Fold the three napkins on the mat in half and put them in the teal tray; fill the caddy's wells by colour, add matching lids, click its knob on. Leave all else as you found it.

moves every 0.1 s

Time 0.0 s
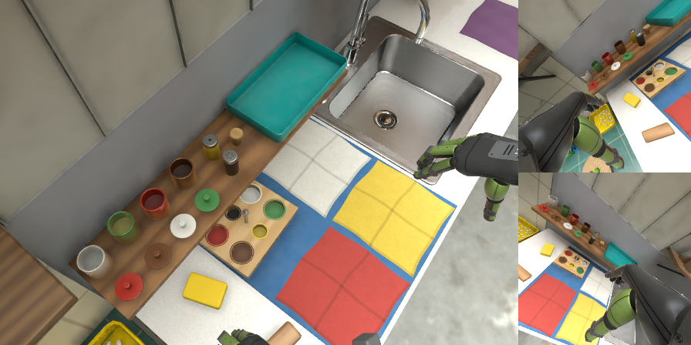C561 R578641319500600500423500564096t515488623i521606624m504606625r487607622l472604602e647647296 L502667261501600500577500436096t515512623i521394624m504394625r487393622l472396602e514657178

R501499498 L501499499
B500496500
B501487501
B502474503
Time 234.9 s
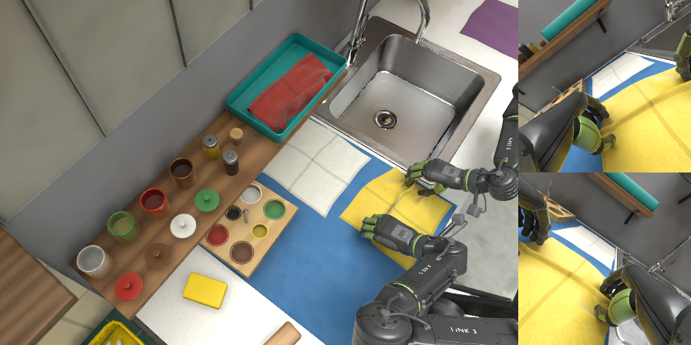C561 R614754378471595510425471559029t515526624i521569625m504570625r488569622l472571609e687710424 L583754344486596523576525440032t515476624i521430625m504429625r488430622l473427609e555685272

Rt499500500i500499500m500499500r500495500l500496500 L504500496t500499500i500501500m500501500r500501500l500501500
R502500498t501514496i500492498m500496499l500496500 L503500497t500494499i500503500m500502500r500501500l500502500
R501501499499500498500t500500501i500499500m500499500r500499500l501500500 L501501499499500499500t501482496i500510498m500505499
R500501499497500496500t501505499i500498500m500499500r500498500l501498500 L500502500498500497500t500499500i500501500m500501500r500503500l500503500
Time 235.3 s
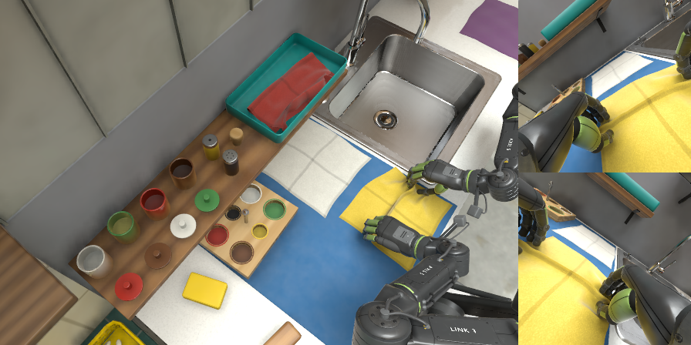C561 R614755378473596509424473560020t515531624i521565625m504568625r488565622l473567609e687710423 L584755344487597522576524440016t516465622i521436624m504432625r488431622l473430609e555685272

R499502500494500493500t500494502i500503501r500501500l501500500 L500503500496500494500t500506501m500501500
R499502501493500491500m500499501r500502500l500501500 L499504500494500492500t499510502r500499500l499500500
R499502501493500491500 L499503501494500493500r500498500
R500502501494500492500t499496501m500499500e498490503 L500503500495500494500
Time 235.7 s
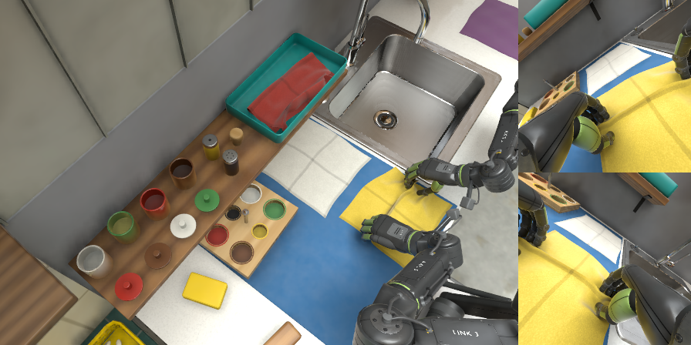C561 R614756378485599499422489562021t515531624i521566625m504567626r488567622l473568609e686707424 L583756344497599515578511439025t515472623i521432625m504432625r488432622l472430609e554683270

R501502500t499495500l500501500 L500503499497500496500t500503501l500499500
R501501499499500499500t499494501 Lt500504501
R501501499t499494501 Lt500505501
Rt499493501
Rt499493501
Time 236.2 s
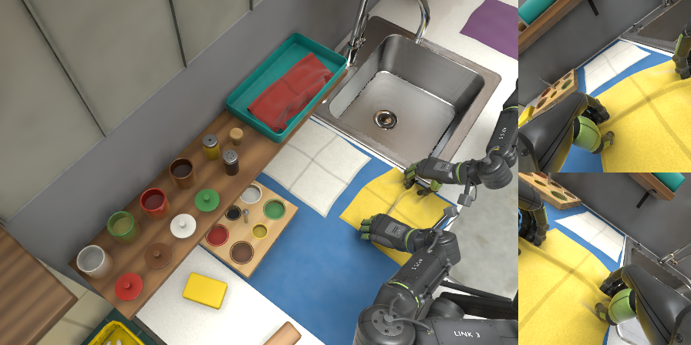C561 R614756378487599497422492562022t515530624i521566625m504567625r488567622l473569609e686705425 L583756344500599513578508438025t515472624i521432625m504432625r488431622l472430609e554682270

Rt499500501i500496500m500495500r500494500l500495500 Lt500500501i500504500m500504500r500505500l500505500
R501501499t500501501 L501503499t500499501
R500501500t500502501i500495500m500495500r500494500l500495500 Lt500498501i500505500m500504500r500505500l500505500
Rt500503500i500495500m500495500r500494500l500495500 L500503500t500497500i500505500m500504500r500505500l500505500
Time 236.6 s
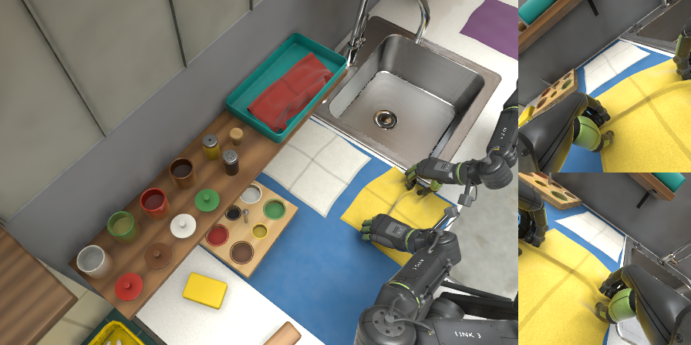C561 R614756378487599497422492562015t515531624i521562625m504561625r488560622l473563609e686705425 L584756344500599513578508438018t515470624i521437625m504436625r488437622l472435609e554682270

R499502502t500504500i500495500m500495500r500494500l500495500 L499503500t500497500i500505500m500504500r500505500l500505500
R498502502t500505500i500495500m500495500r500494500l500495500 L498503501t500496500i500505500m500504500r500505500l500505500
R498502503t500501500i500495500m500495500r500494500l500495500 Li500505500m500504500r500505500l500505500
Ri500495500m500495500r500494500l500495500 Lt501500500i500505500m500504500r500505500l500505500
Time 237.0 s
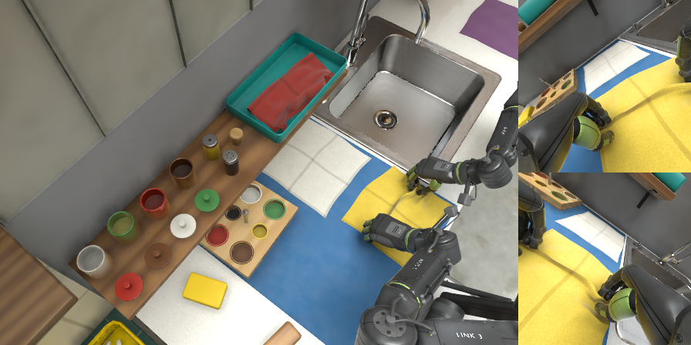C561 R614756378487599497422492562010t515531625i521556626m504555625r488554622l472557609e686705425 L584756344500599513578508438013t514470625i521443625m504441625r488443622l472441609e554682270

R497503503t500501499i500494500m500495500r500494499l500495500 L497504501i500505500m500504500r500505500l500505500
R497503503i500494500m500495500r500495499l500494500 Li500505500m500504500r500506500l500505500
R498503503i500494499m500495500l500495500 Li500506499m500505500r500506500l500505500
Rt501510498m500499499 L498504500i500506499m500505500r500506500l500505500
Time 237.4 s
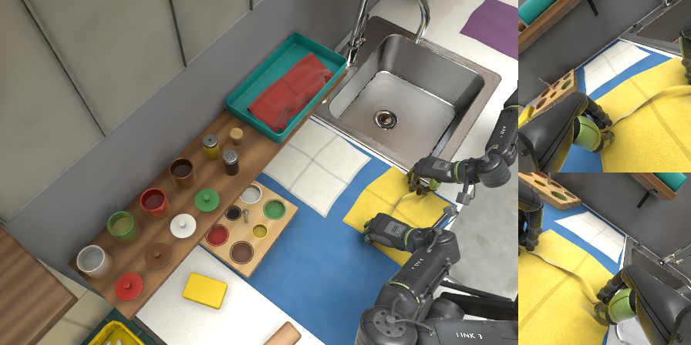C561 R613756378487599496422492562006t515528625i521548625m504549626r488547621l472550609e686705425 L583756344500599513578508438009t515472625i521450625m504447625r487451622l472448609e554682270

Rt501521495i499493497m500497498 Lm500505500l500504500
Rt503530490i499489495m500495497 Lm500505500
Rt503528489i499489494m500495497 Lt501492499m500501500
Rt503527489i498487494m501494497 Lt502481495i499506497m500503498
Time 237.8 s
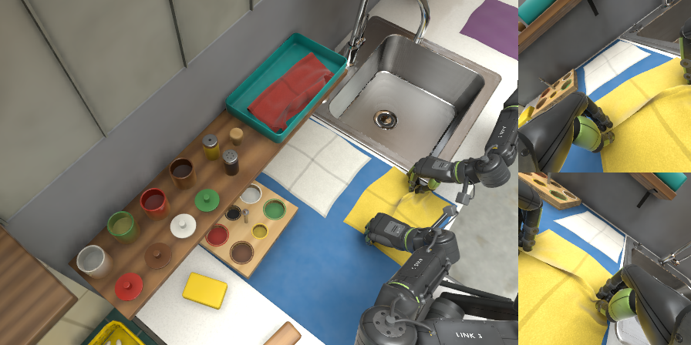C561 R613756379487599497422492562000t516535624i522548625m504548625r488547621l472549609e686705425 L583756344500599513578508438005t515472625i521453625m504452625r488453622l472451609e554681270

Lt503471491i499511495m500505497
Ri495488495 Lt503472490i499512495m501506497
R499501501t503526489m500493497 L499502500
R499498500 L499500499t502472489m501507497
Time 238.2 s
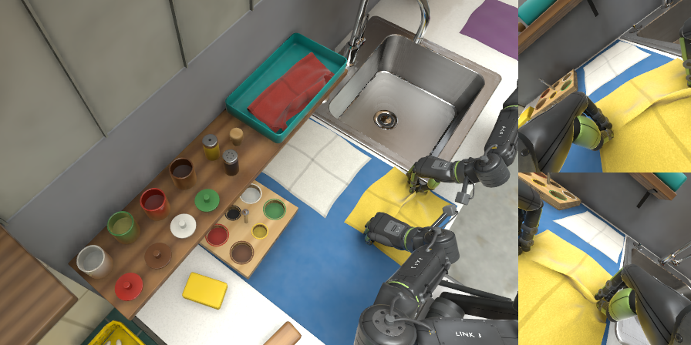C561 R613756379487599497422492562000t514536624i524545624m504548624r488547621l472549609e686705425 L583756345500599513578508438000t514468625i519455624m505452625r488453622l472451609e554682270

R500494500 L499496498i500512494
R500490500t504526490i495490495m501493497 L500492498e500492501
R501487499 L501489498
R502486499t504526490 L502486499
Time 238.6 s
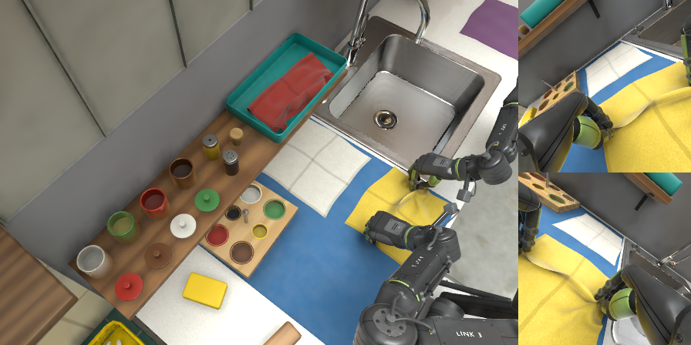C561 R612752379487599497422492562000t514537624i525545624m504548625r488547621l472549609e686704425 L582752345500599513578508438000t515466624i521453625m505453625r488453622l472451609e554679270

R502486499m501492496 L502485499
R501487499t504526489 L501486499
R500488499 L501488499
R500490499m501491496 L501490500
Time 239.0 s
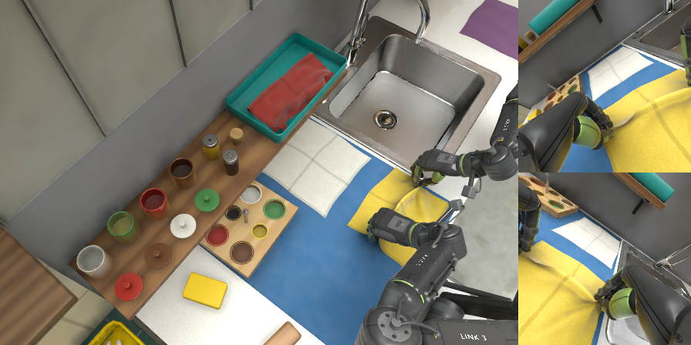C561 R612747379487599497422491562000t514538624i525545624m504548625r488547621l472549609e685701426 L583747344500599513578508438000t515466624i521452625m505453625r488453622l472451609e554676268

R501492500 L501492500
hold
R501498499
hold
hold
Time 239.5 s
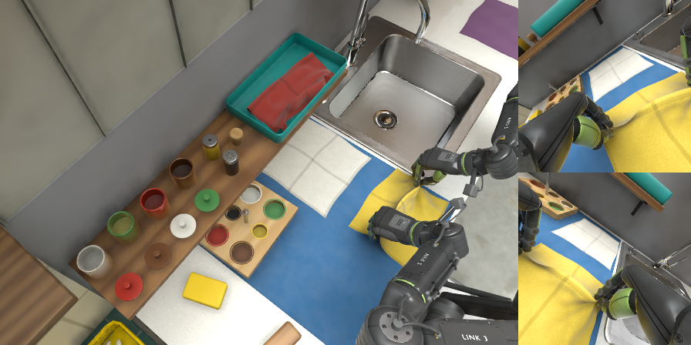C561 R613745379487599497422492562000t514538624i525545624m505549626r488547621l472549609e685700426 L583746345500599513578508438000t515466624i521452625m505453625r488453622l472451609e554675268

hold
hold
R500500501
R499500501
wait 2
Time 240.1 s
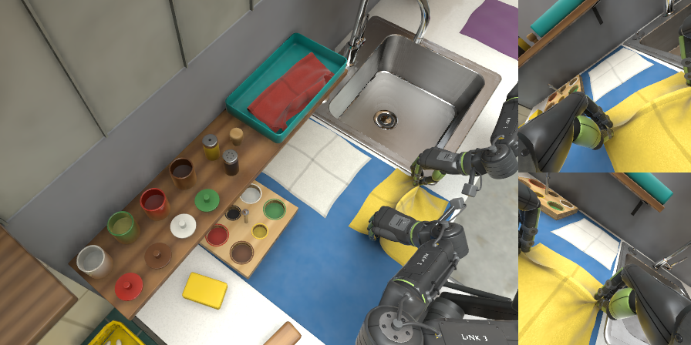C561 R612746380487599497422492562000t514538624i525545624m505549626r488547621l472549609e685700426 L583746345500599513578508438000t515466624i521452625m505453625r488453622l472451609e554675268

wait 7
R500497500 L500497499
R500495500 L500494499
R500491500 L500491500
R500488500e497490502 L499488501501500501500e501490499
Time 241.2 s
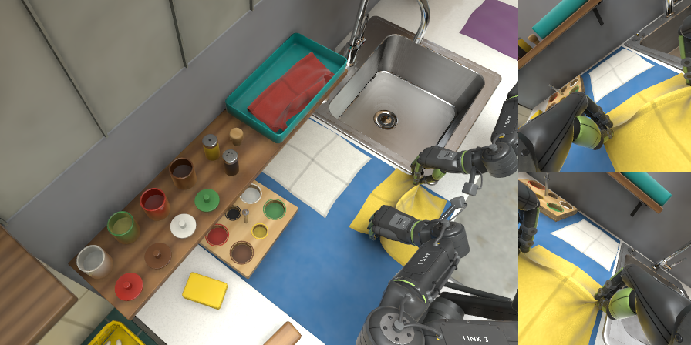C561 R612744380487599497422491562000t514538624i525545624m505549626r488547621l472549609e685700426 L582744345500599513578508438000t515466624i521452625m505453625r488453622l472451609e554673267

R499485501501500500500 L499484500
R498482501501500501500 L499482500
R497479501 L498480501500500501500
R497478502501500501500 L498478502501500501500
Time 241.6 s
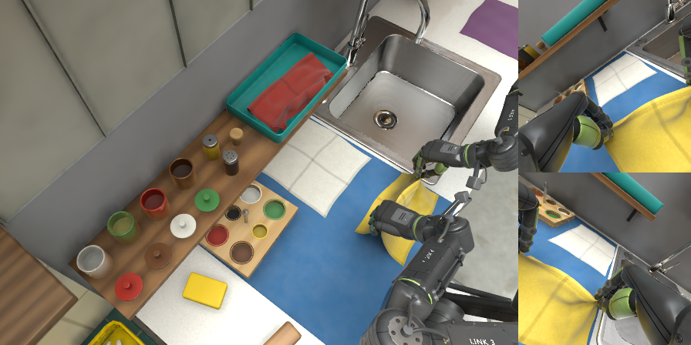C561 R611736381486599498422490562000t514538624i525545624m505549626r488547621l472549609e683695427 L581736345498599514578510439000t515466624i521452625m505453625r488453622l472451609e555668266

R497477502 L498477502501500501500
R497477502501499501500 L497476502501500501500e502485494
R497477502501500502500 L497476502501500502500e503483496
R497477503 L497477502
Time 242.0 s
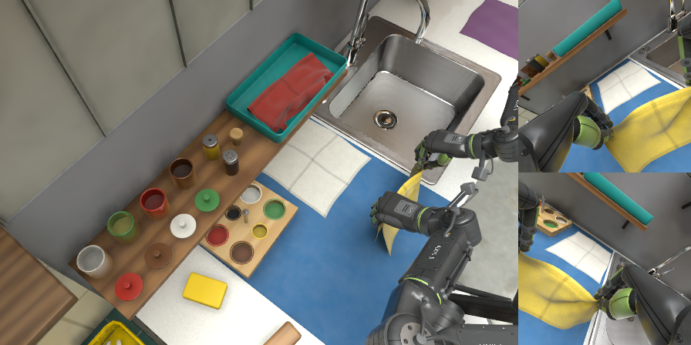C561 R609726382484599500422488562000t514538624i525545624m505549626r488547621l472549609e682690428 L579726347496599516578513439000t515466624i521452625m505453625r488453622l472451609e556662264

R496478503501500501500 L497478502501500501500
R495478503 L496478503501500501500
R494480503501500501500 L495480503501500501500
R493480504502500502500e498486501 L494480504501500502500
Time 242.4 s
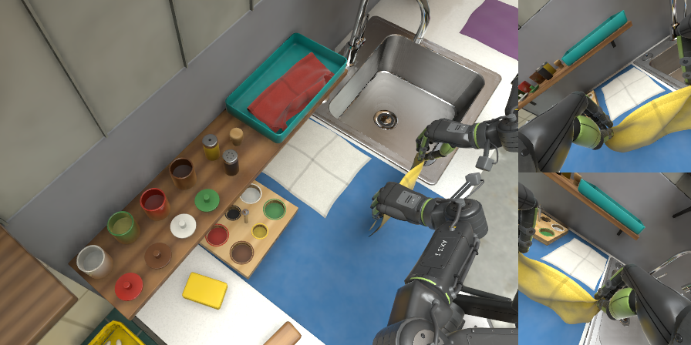C561 R606717384483599501422486562000t514538624i525545624m505549626r488547621l472549609e680685428 L577717348495598517578514439000t515466624i522452625m505453625r488453622l472451609e557658262

R493480505e499487500 L493480505501500502500
R491479507501500502500e499490500 L492480506501500502500
R489479508501500502500 L489479508502500502500
R488479509502500502500 L488479509
